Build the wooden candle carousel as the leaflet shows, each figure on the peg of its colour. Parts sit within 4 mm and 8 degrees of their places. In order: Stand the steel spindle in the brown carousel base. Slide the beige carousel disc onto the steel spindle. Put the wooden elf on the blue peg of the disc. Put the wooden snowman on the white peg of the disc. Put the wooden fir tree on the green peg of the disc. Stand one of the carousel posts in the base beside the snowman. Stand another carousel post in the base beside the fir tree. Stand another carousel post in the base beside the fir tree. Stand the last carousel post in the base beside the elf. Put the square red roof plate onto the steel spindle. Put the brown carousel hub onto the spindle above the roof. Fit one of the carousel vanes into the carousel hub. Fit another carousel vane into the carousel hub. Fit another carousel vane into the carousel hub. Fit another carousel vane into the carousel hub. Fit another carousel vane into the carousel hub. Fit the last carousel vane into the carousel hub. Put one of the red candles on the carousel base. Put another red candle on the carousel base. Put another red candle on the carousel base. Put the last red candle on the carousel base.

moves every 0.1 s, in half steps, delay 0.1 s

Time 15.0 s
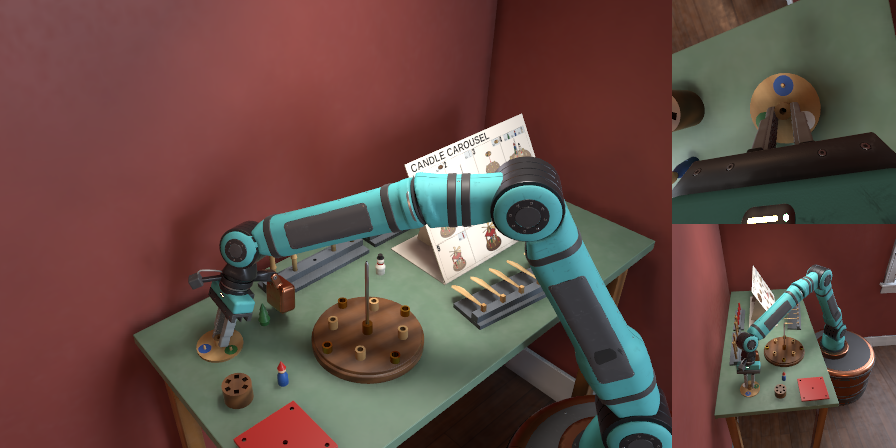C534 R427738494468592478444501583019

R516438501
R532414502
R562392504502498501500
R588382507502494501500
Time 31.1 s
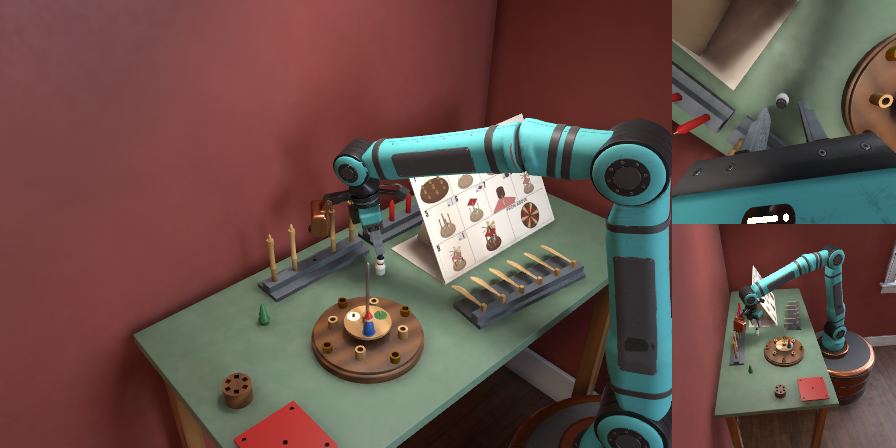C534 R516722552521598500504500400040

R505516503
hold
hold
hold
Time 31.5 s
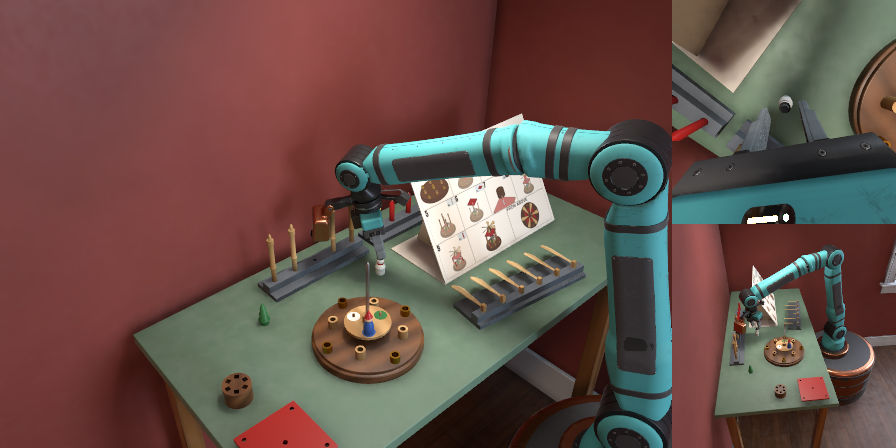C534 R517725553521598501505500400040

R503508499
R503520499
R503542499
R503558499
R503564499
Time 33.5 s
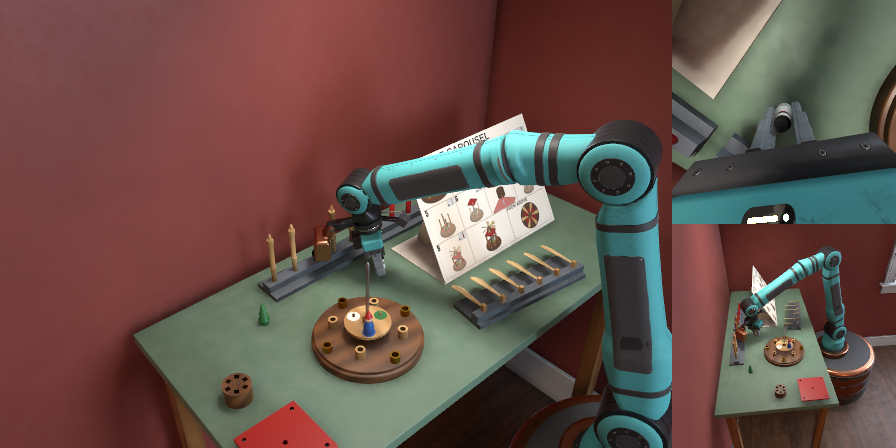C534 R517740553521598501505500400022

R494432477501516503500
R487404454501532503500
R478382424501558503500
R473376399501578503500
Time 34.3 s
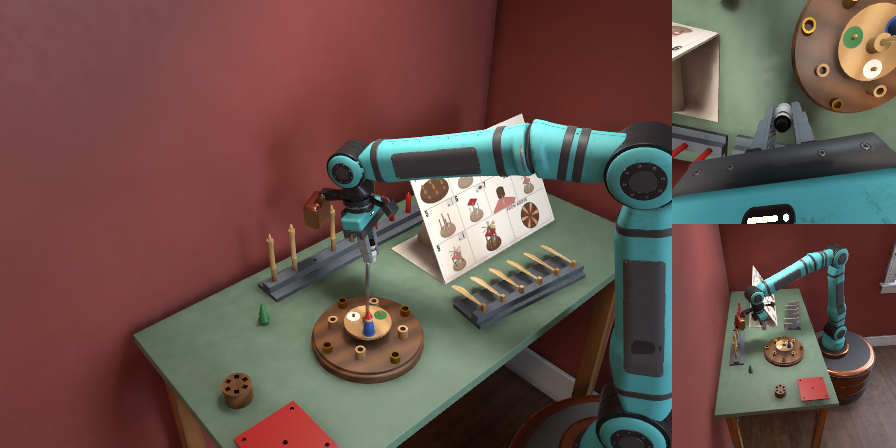C534 R509713530517598491449501414022

R453506344497556498500
R458522359
R469532389
R478540419497504501500
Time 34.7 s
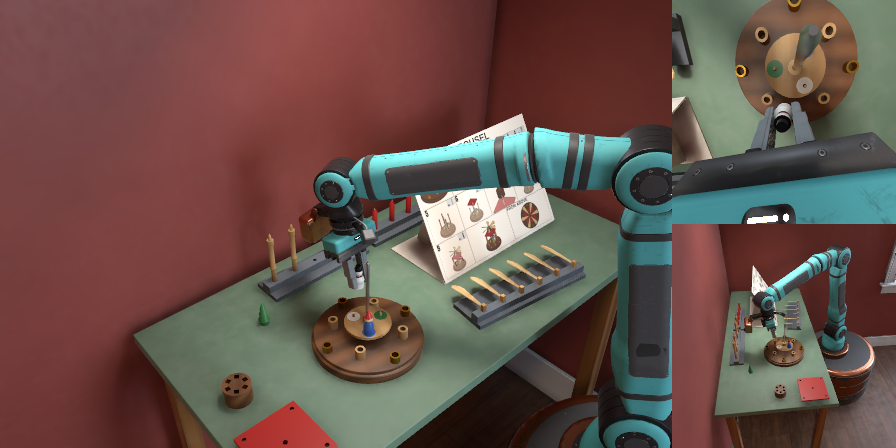C534 R502714506515598485426501433022

R489540455
R495534478
R500522493
hold
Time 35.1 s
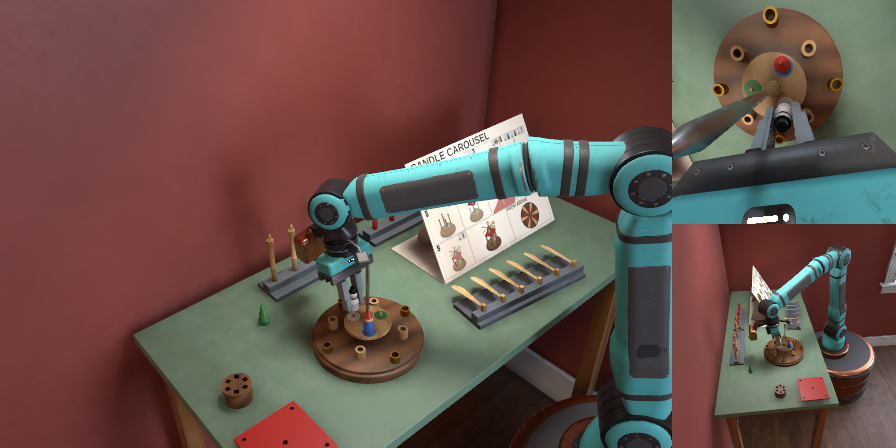C534 R499720498514598484425500434022

hold
hold
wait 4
R501502498
R501506498
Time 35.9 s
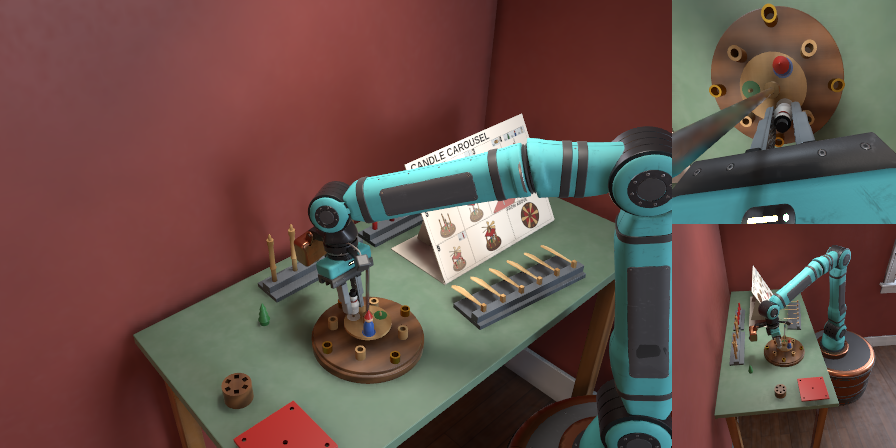C534 R499721498514598484425500433022

R501514498
R502518501
R502518501
R502516501
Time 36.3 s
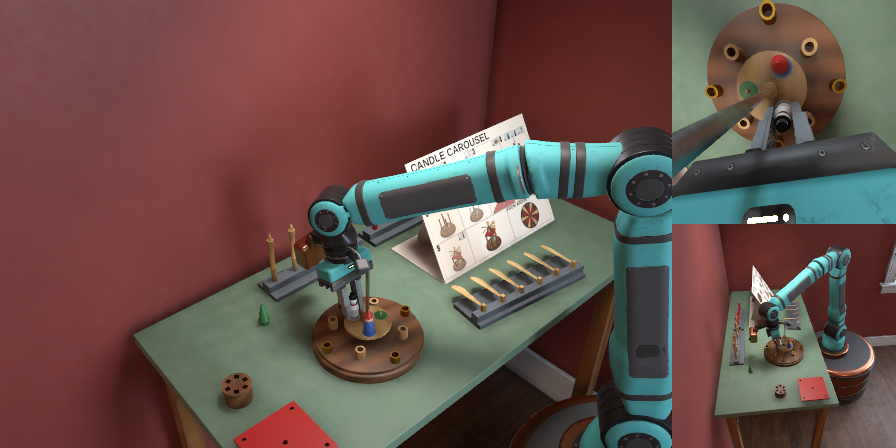C534 R499724498514598484425500433022

hold
R503504499
hold
hold
R503500499500500500513
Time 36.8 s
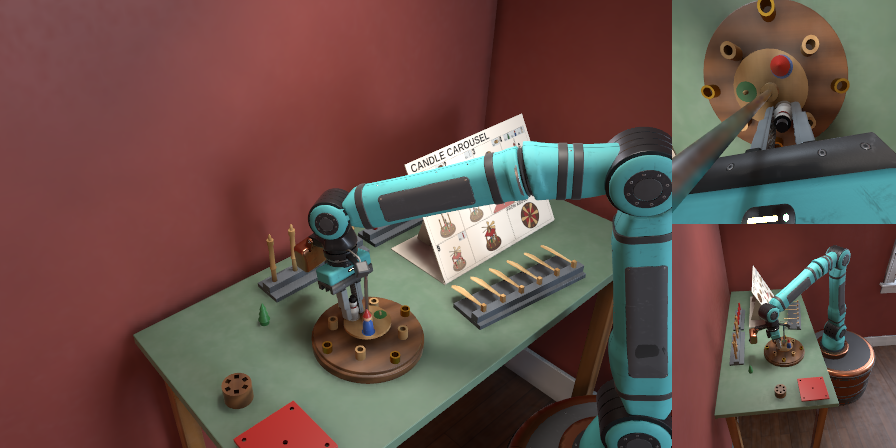C534 R499725498514598484425500433022

hold
hold
hold
R503490499
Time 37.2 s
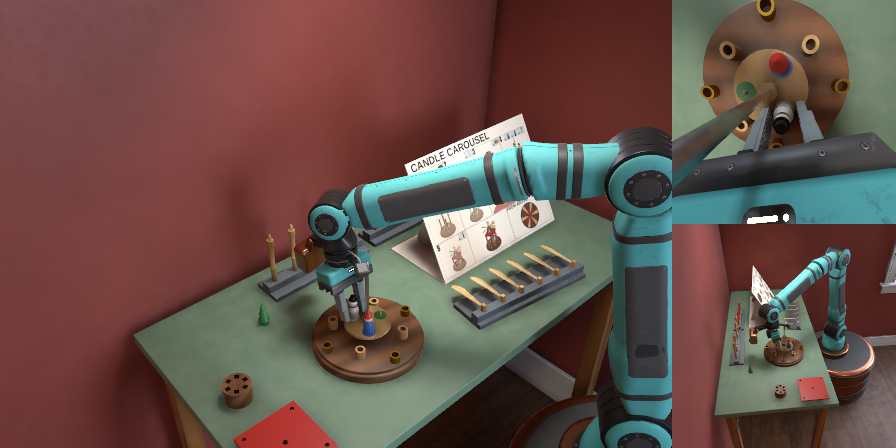C534 R499726498514598484425500433035

R503478499
R503454499
R503428499
R500408500502502501500
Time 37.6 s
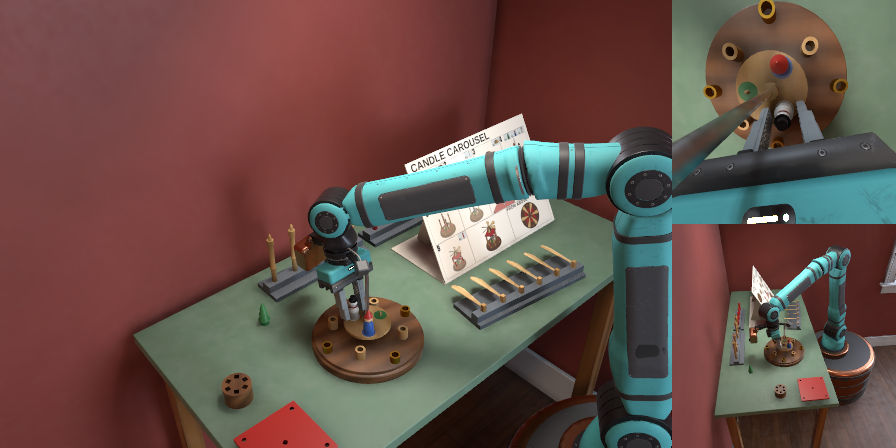C534 R499724498514598484425500434035

R497400501502504501500
R480408506503516499500
R451426513504536500500
R417448522506562502500
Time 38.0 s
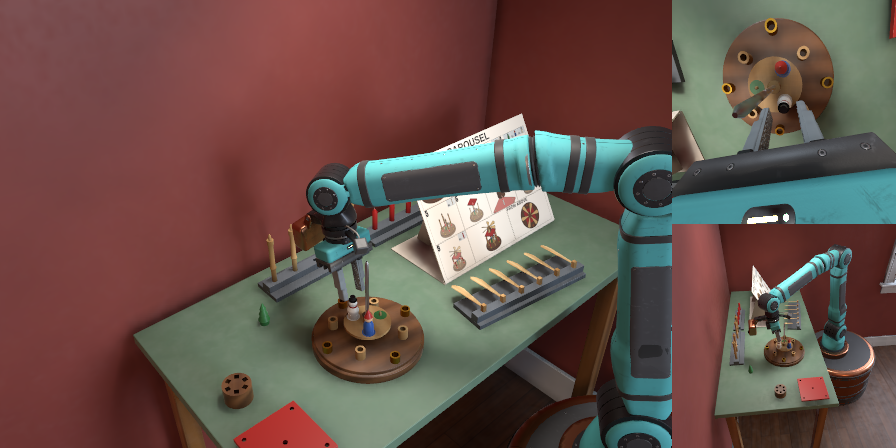C534 R498709498514598484424500435035

R388468530509590504500
R370488535509612504505
R362508537507624504500
R362528537502628504504
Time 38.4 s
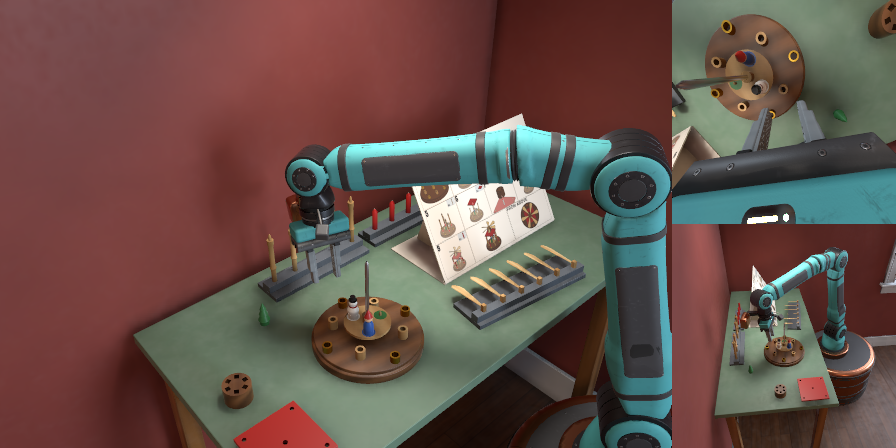C534 R483703502506599485404501471040

R366544535497628505500
R377558532494620506500
R391566529492610505500
R414570523492586505500
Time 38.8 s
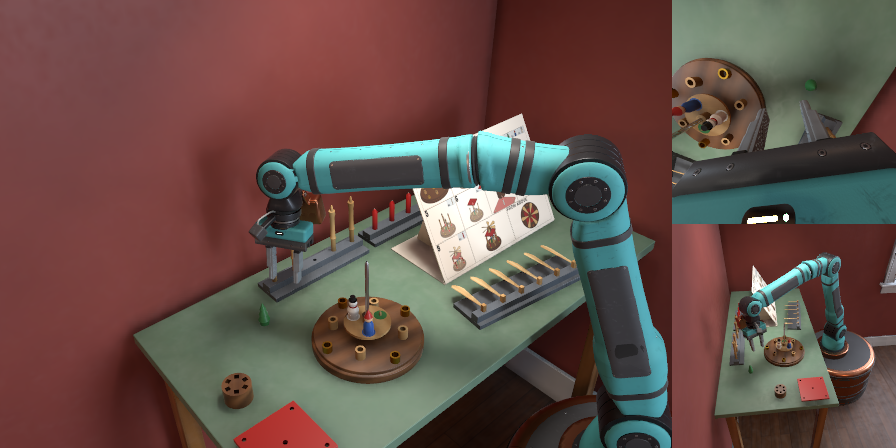C534 R461709508493599485408500539044

R444572516495560504500
R471564508496534502500
R491550503
R497532501
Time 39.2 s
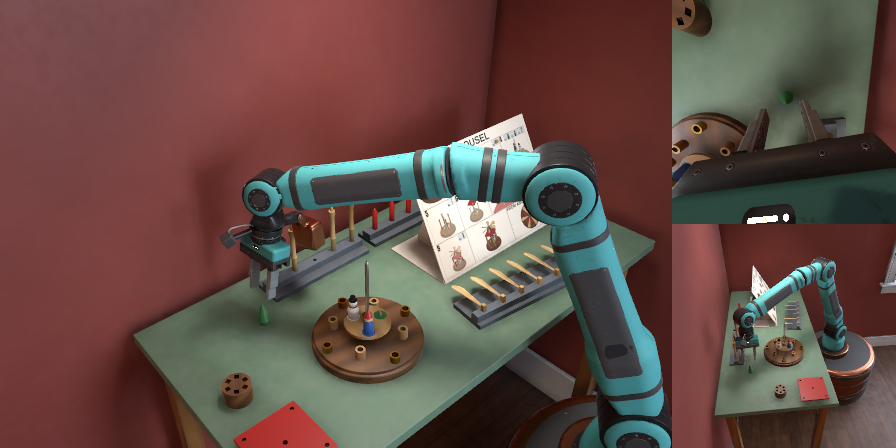C534 R450720511486598486430500572044

hold
hold
hold
hold
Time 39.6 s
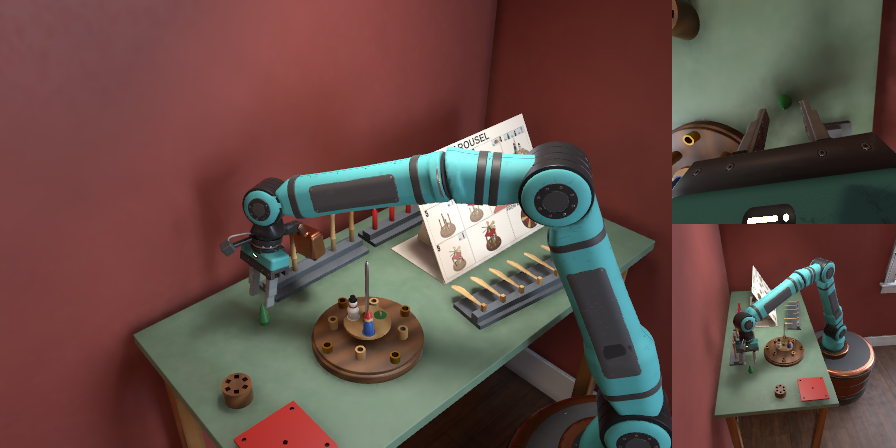C534 R449725511485598486432501573044

R503508499
R501520498
R499542497
R499558497
R501564498
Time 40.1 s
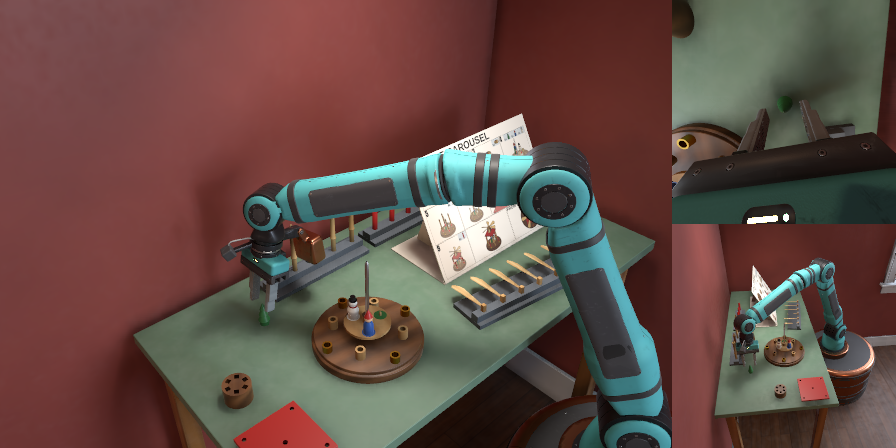C534 R449729511485598486432501573044

R503558499
R503544499
R503528499
R503516499
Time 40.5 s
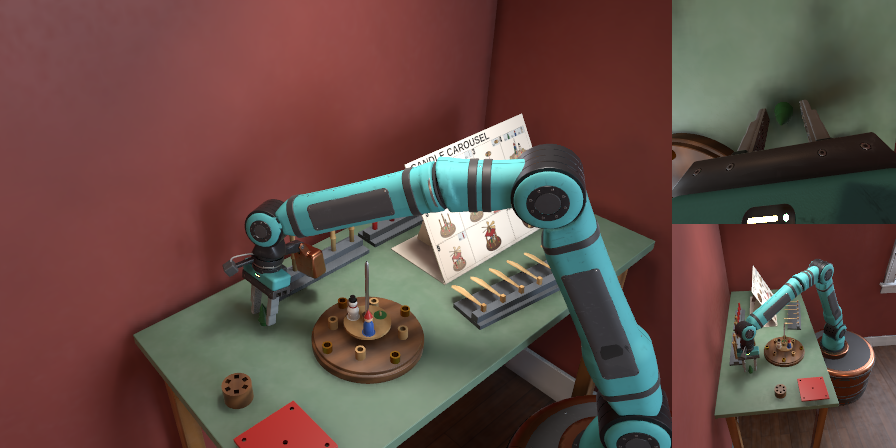C534 R449738511485598486432501573044

hold
hold
hold
R503496499502500501460
R503496499502500501460
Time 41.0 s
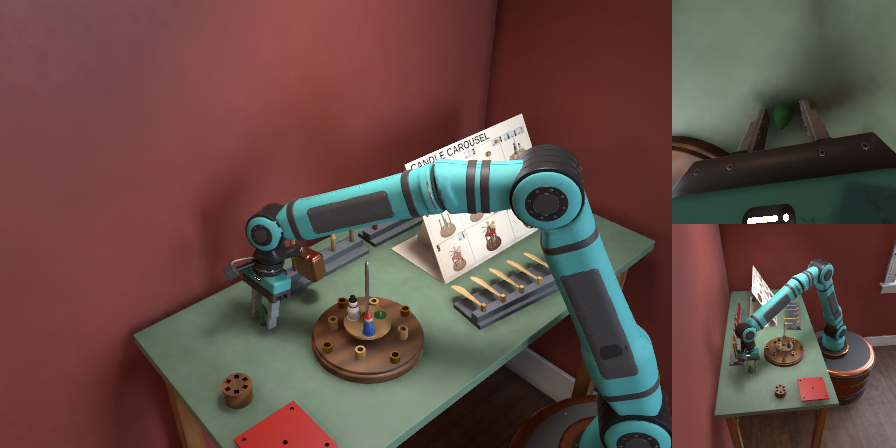C534 R449740510485598486432501573044

R503496499500500500462
hold
hold
hold
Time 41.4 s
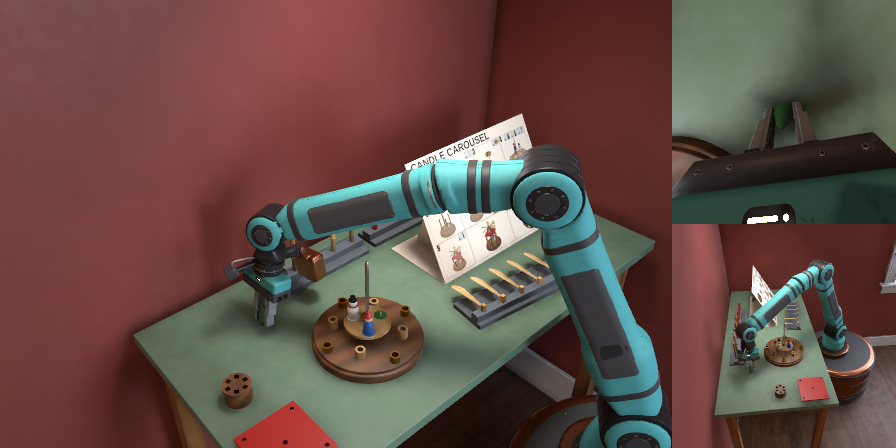C534 R449740510485598486432500573025

hold
R502484501
R507468500
R526450500502502501500
R553436499502504501500
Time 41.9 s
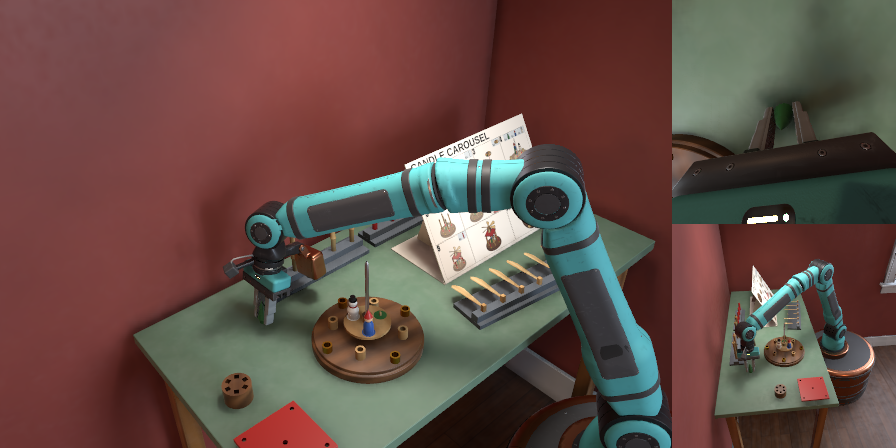C534 R449738511486598486432501573025

R588422500500512500500
R617410499500522500500
R638406501500530500500
R648404500501536498500
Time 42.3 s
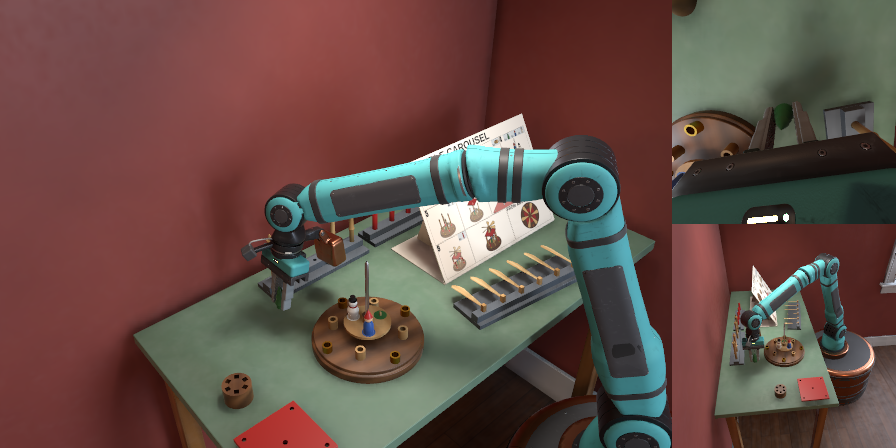C534 R462726510484598487438500578025

R652408501501538498500
R651410498499538497500
R652420493501536498500
R648430488500536500500
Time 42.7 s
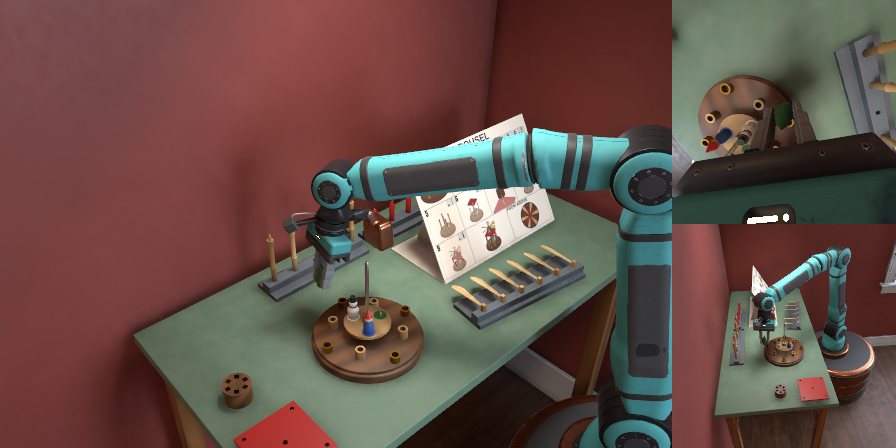C534 R485712510482598491455500589025

R636456481500532500500
R618484472500528500500
R588524459498524499500
R560556451498520499500
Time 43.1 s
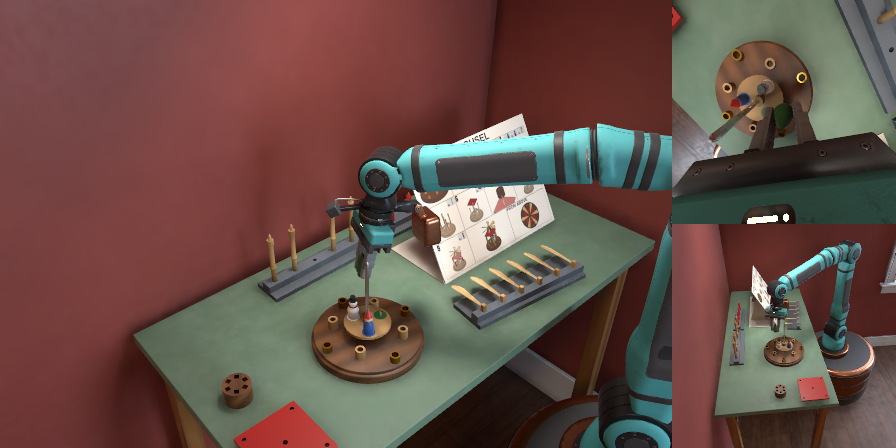C534 R506706507480598494471500596025

R538574448498514499500
R527576455500508500500
R518562469500504500500
R511544483
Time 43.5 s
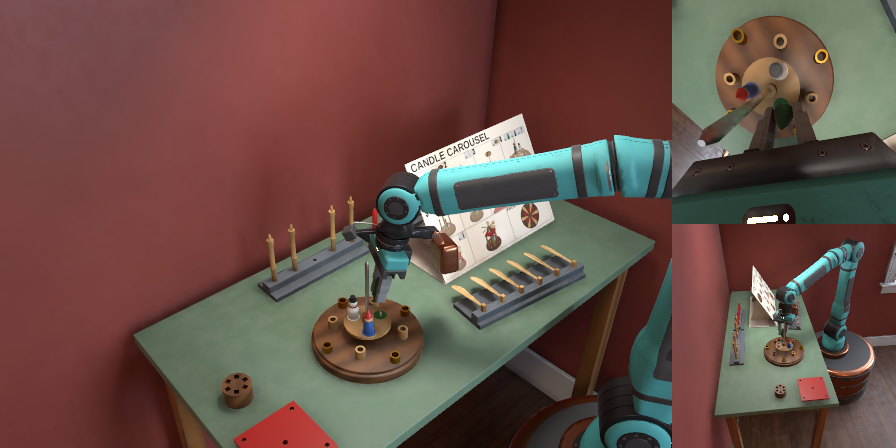C534 R512717500480598495479500598025

R504524493
hold
hold
hold
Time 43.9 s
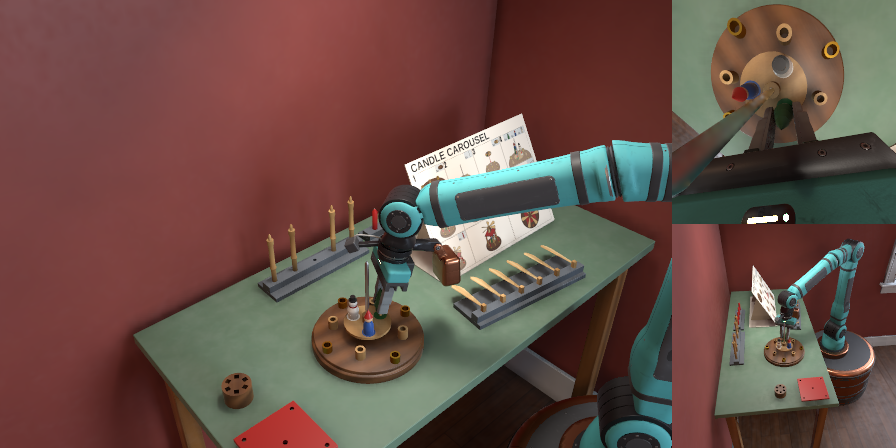C534 R513721498480598495479500598025

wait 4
R502502501
R502506501
R502514501
R502516501
R503518499
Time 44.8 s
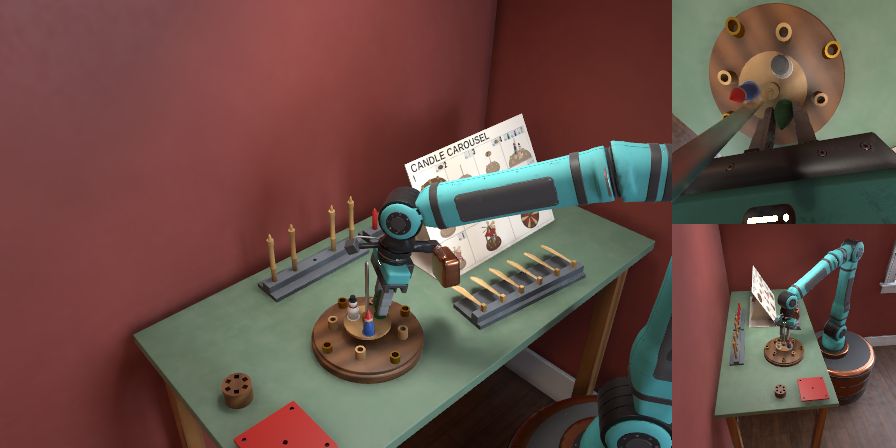C534 R513723499480598495479500598025

R503514499
R503510499
hold
hold
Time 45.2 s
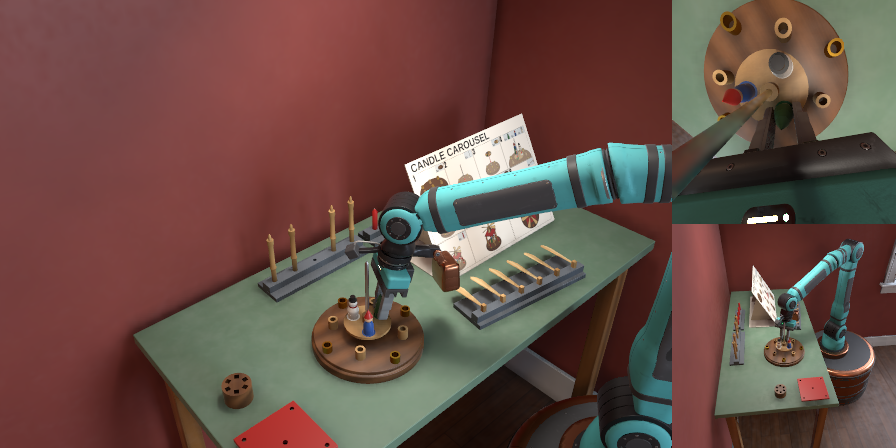C534 R513725499480598495479500598025

hold
hold
R503496499500500500512
hold
hold
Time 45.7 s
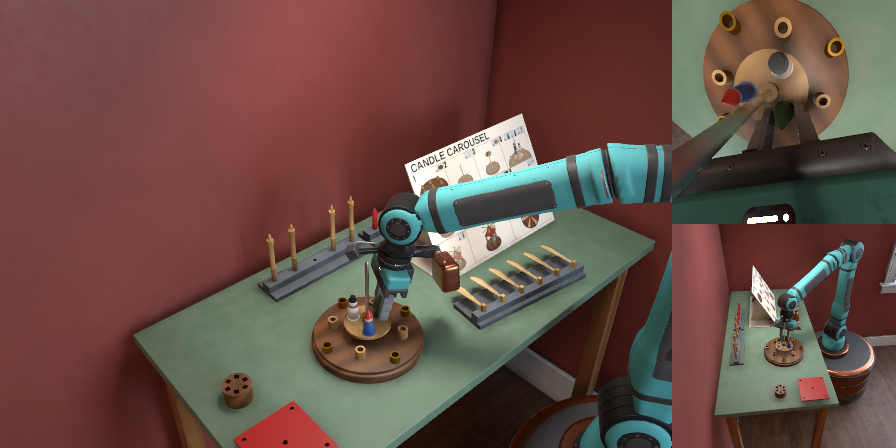C534 R513725499480598495479500598036

hold
R502490501
R502478501
R503454499
R503426499
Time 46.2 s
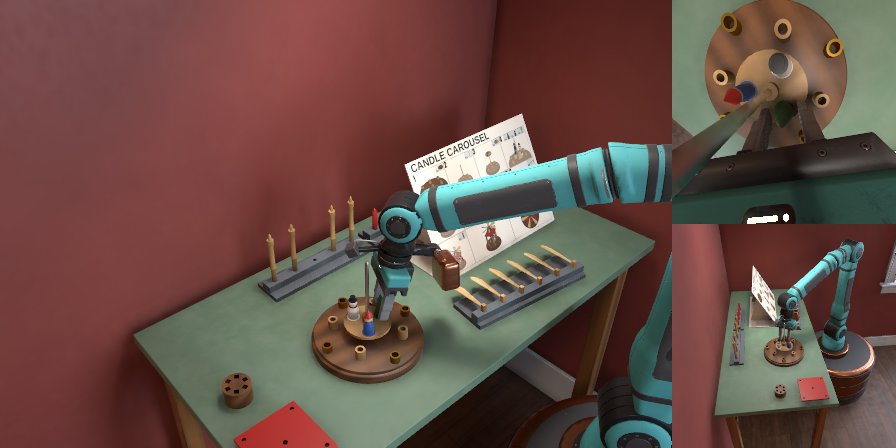C534 R513724499480598495479500598037

R502408501
R500404507
R495406523
R488404545501500498500
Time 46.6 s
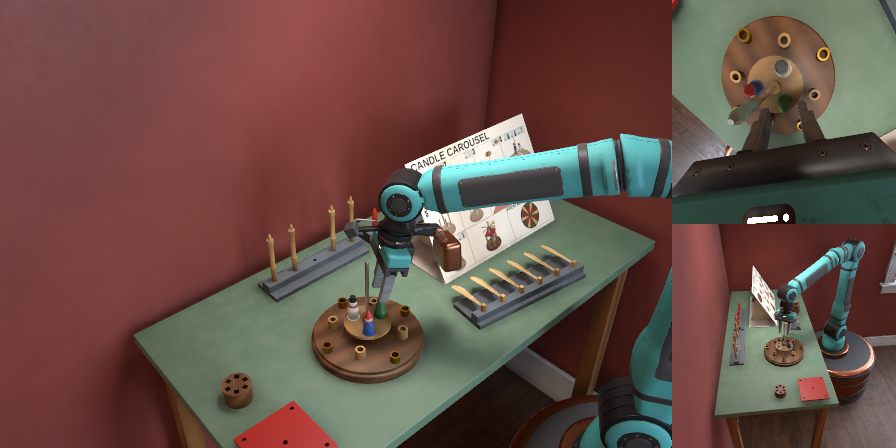C534 R513711499480598496479500598037

R475406567502502494500
R459414585502502489500
R435430596504504483500
R413450606504504479500
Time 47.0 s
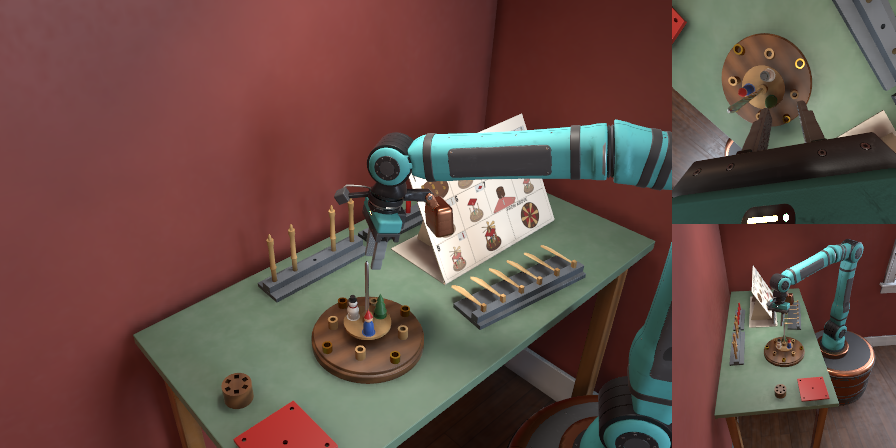C534 R509696509484599496480500598037

R395470611505506477497
R382488612505506477500
R376500610505506482497
R371506607503504488500
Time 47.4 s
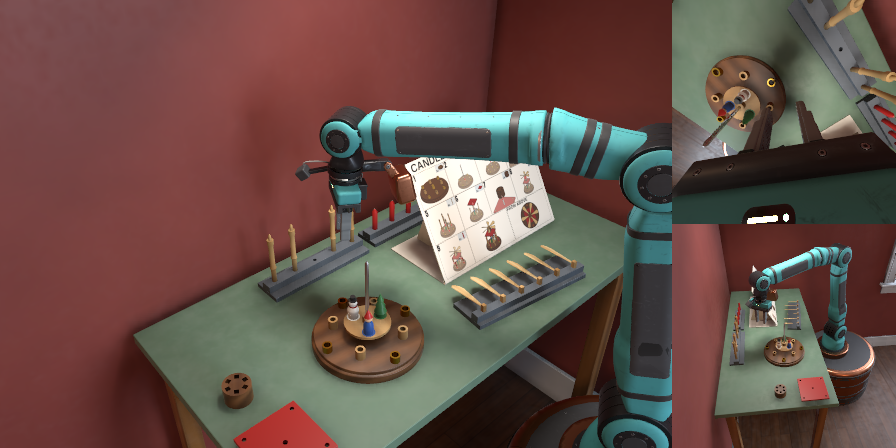C534 R492691526496600499483501598032

R377510602
R386512591501500498500
R405516577
R429520559
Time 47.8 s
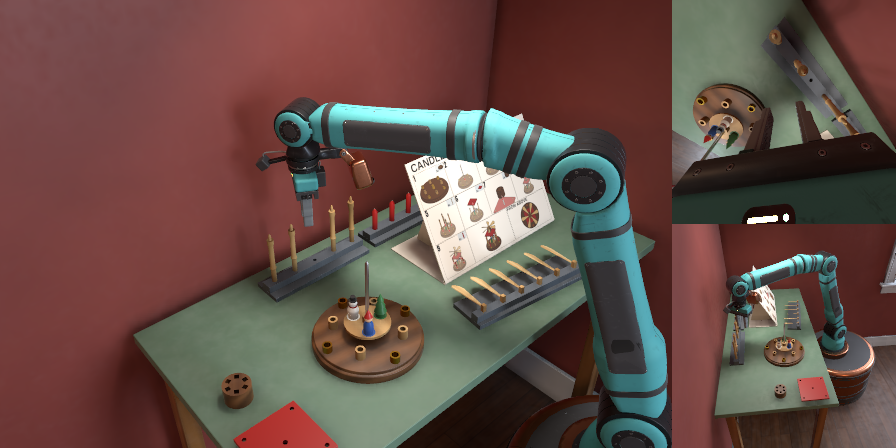C534 R473693542500600499484501599032

R452524541
R475524520
R490520508
hold
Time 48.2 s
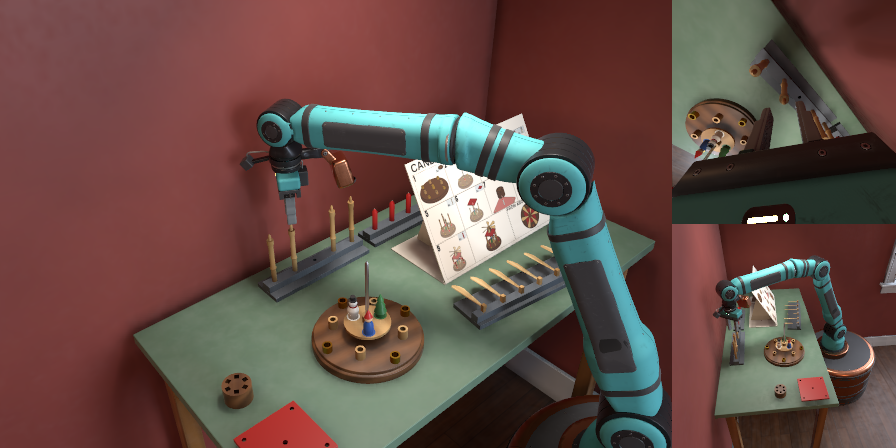C534 R465697548500600500484500599032

hold
hold
hold
R503512499
R503528499
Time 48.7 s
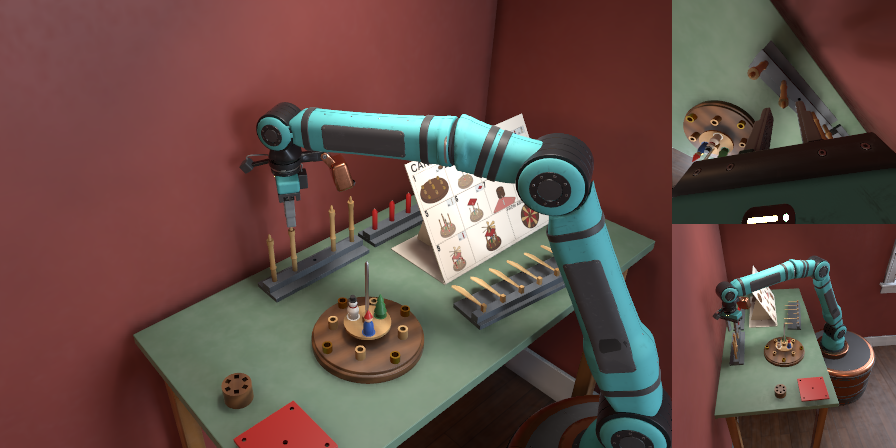C534 R465698549500600500484500599032

R503548499
R501558498
R503554499
R503540499
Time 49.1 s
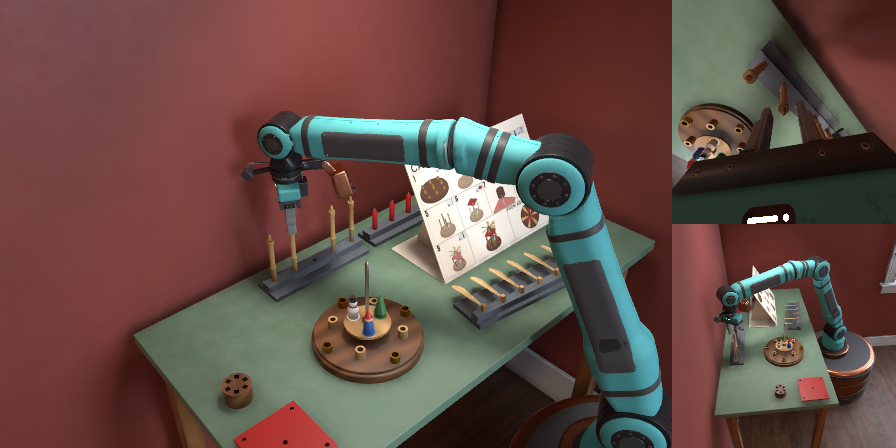C534 R465705549500600500484500599032

hold
R503508499
R503500499
hold
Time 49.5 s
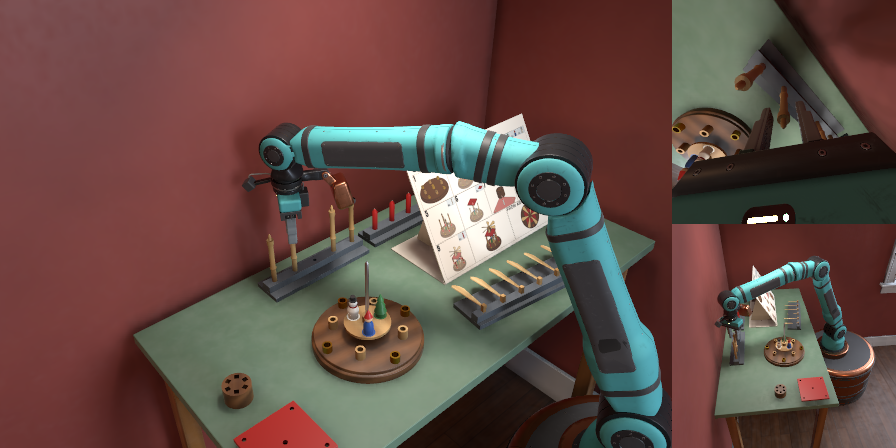C534 R465710548500600500484500599032

R503498499500500500467
hold
hold
R503496499
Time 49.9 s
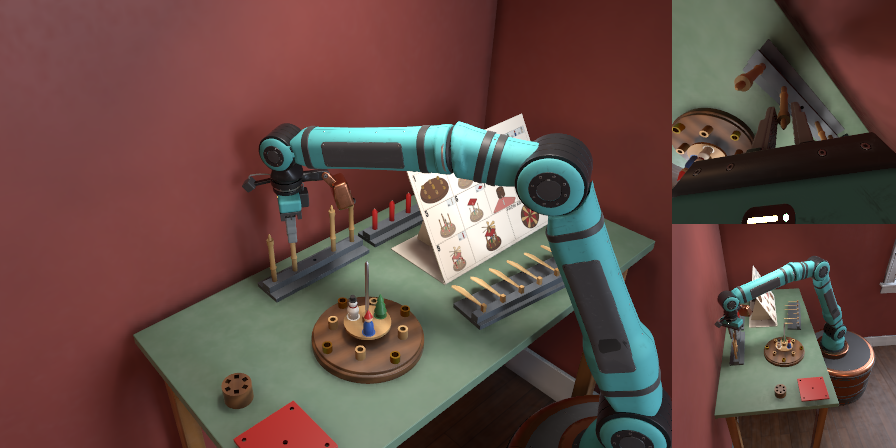C534 R465710548500600500484500599015

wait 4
R503484499
R503470499
R503448499
R504434493
